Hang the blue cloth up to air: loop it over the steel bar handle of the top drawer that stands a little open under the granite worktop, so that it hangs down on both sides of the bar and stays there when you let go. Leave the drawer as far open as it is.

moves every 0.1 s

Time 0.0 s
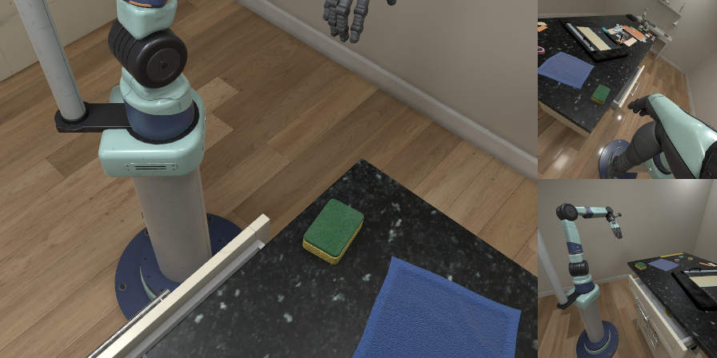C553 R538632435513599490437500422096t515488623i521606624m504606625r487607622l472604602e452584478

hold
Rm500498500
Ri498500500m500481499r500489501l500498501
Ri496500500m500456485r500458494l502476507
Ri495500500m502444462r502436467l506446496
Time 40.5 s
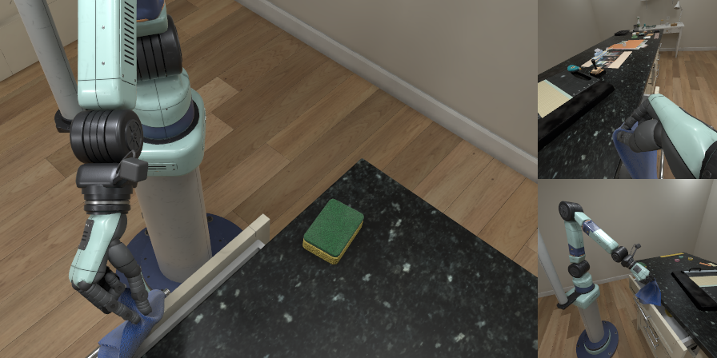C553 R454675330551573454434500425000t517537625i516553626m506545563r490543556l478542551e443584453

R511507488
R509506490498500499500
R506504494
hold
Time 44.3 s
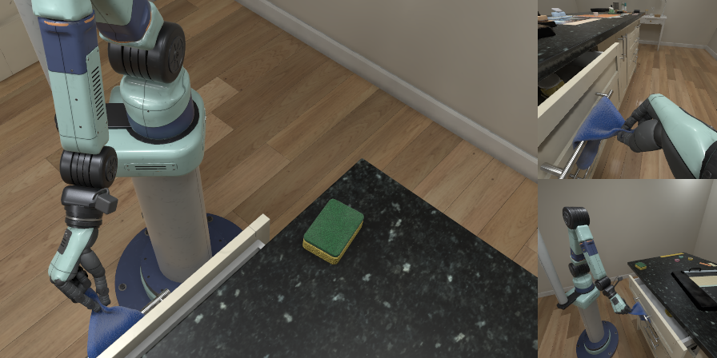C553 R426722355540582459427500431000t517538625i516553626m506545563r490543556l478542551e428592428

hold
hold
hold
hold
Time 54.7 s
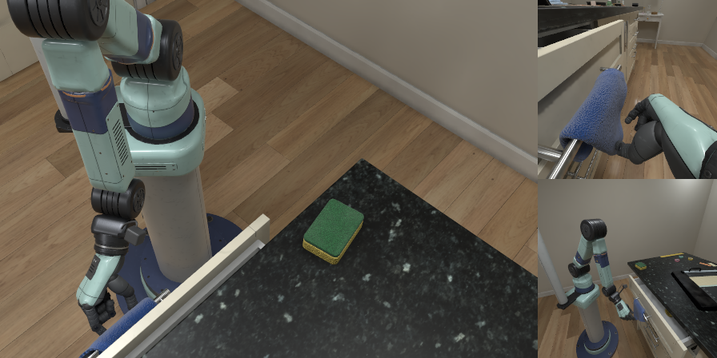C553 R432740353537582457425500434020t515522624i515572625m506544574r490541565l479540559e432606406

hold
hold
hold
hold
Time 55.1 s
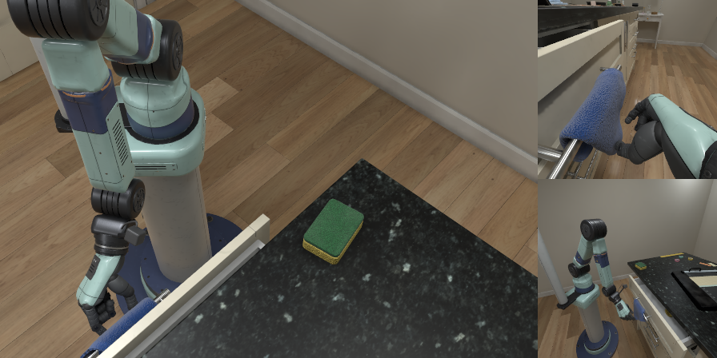C553 R432740353537582457425500434020t515522624i515572625m506544574r490541565l479540559e432606406

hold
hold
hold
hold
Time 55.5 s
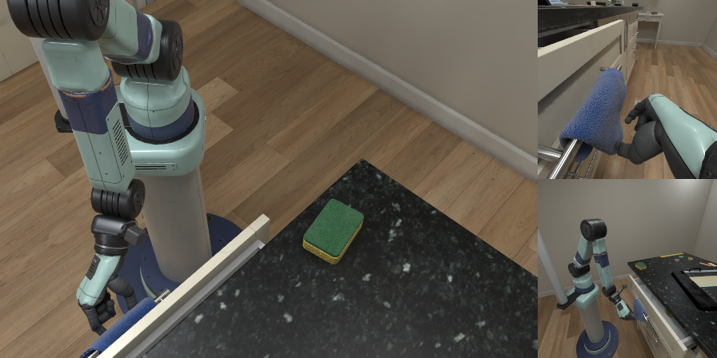C553 R432740353537582457425500434020t515522624i515572625m506544574r490541565l479540559e432606406

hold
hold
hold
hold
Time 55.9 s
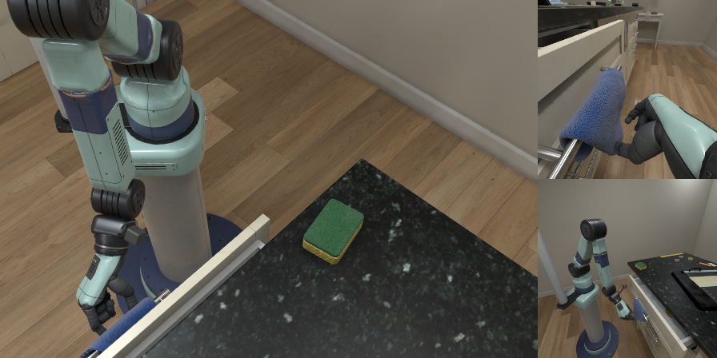C553 R432740353537582457425500434020t515522624i515572625m506544574r490541565l479540559e432606406

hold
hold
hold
R496498504t500495500i500505500
R490495509t500487500i500512500
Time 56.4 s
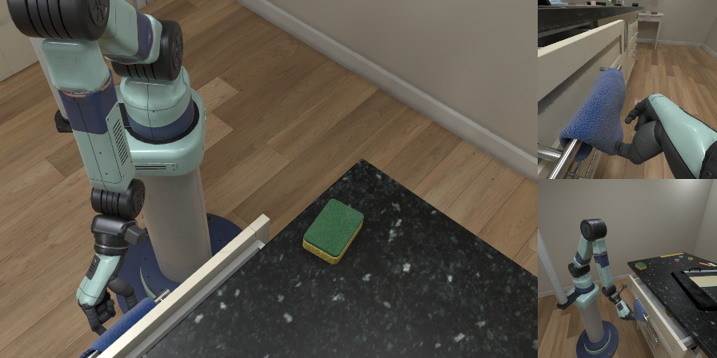C553 R432740353537582457425500434022t515522624i515573625m506544574r490541565l479540559e432606406

R483492515
R477490518500501499500
R468487517499503499500
R461485515500504499500i500501500
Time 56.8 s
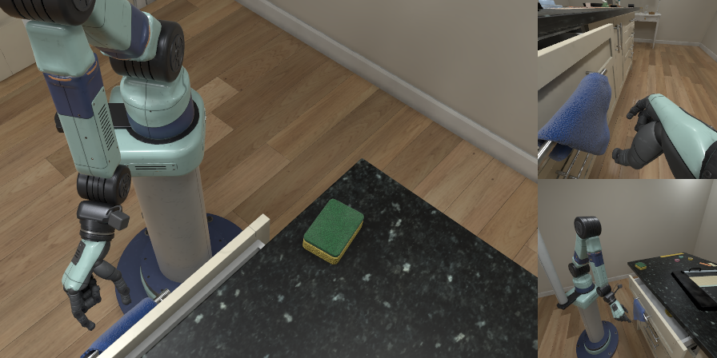C553 R424737359537582456424500435039t515510624i515584625m506544574r490541565l479540559e426602411

R459485511500505500500
R462487509500505500500
R470490506500504500500
R477492504500503500500
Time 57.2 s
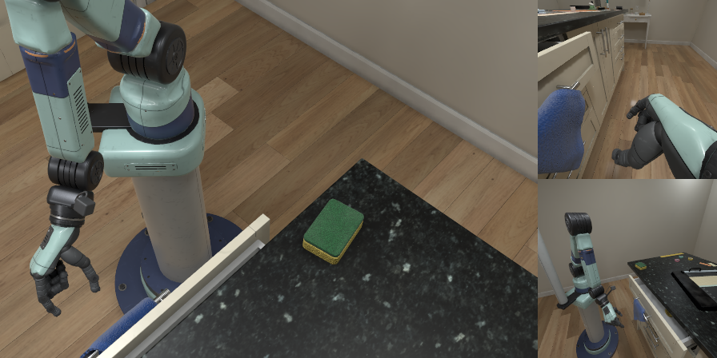C553 R410732362535582454420500440040t515509624i515584625m506544574r490541565l479540559e421598419

R487495502
hold
hold
hold
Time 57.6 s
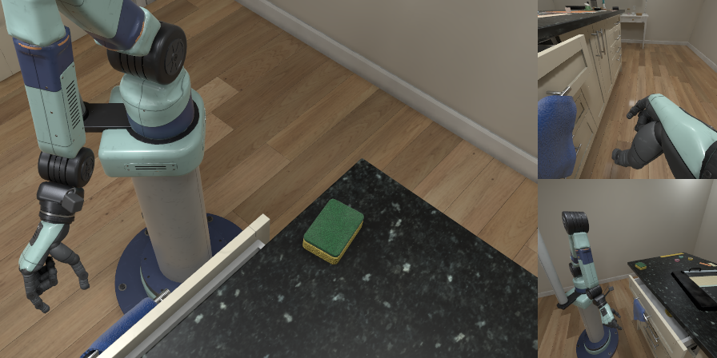C553 R407730363534582454419500441040t515509624i515584625m506544574r490541565l479540559e420597421

hold
hold
hold
hold
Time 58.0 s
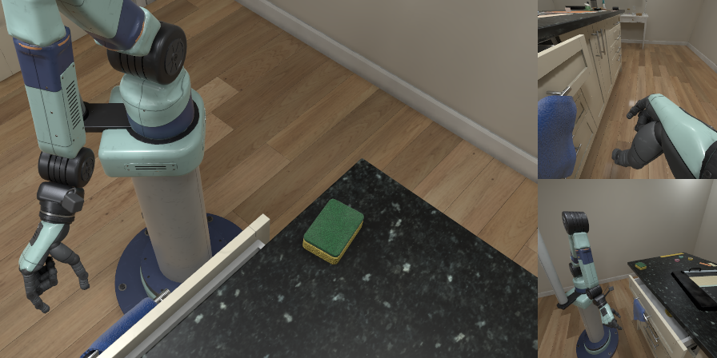C553 R407730363534582454419500441040t515509624i515584625m506544574r490541565l479540559e420597421

hold
hold
hold
hold
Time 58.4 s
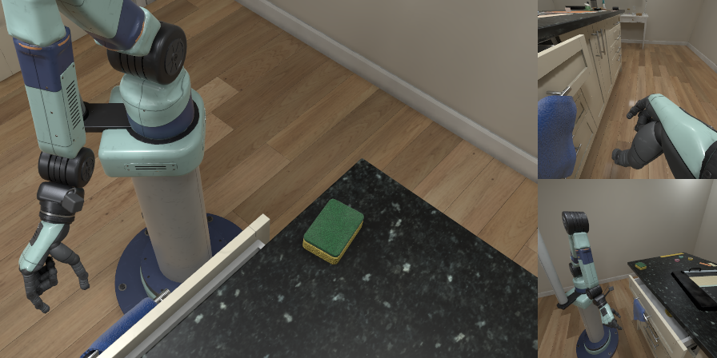C553 R407730363534582454419500441040t515509624i515584625m506544574r490541565l479540559e420597421

done
